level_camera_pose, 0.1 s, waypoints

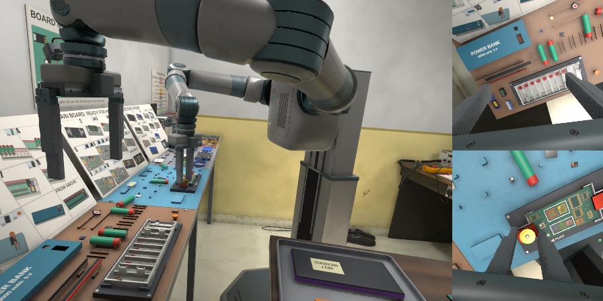R -132 306 869, 0 100 0, 59 0 80, 34. L -244 137 449, 1 100 0, 28 0 96, 128. Base. Camera 352, 2 21 98, 100 -7 0
R467576467500600500559500580034 L439534362501600500528500596128 B500500500

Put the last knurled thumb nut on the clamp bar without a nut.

R467571471500600500559500581060
